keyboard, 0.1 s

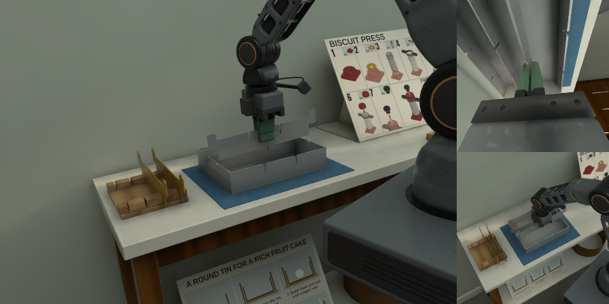R 61 281 875, 3 100 2, 43 0 -90, 1. Base. Camera 374, -3 34 94, 100 8 0

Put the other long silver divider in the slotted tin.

> f1 s1 x1
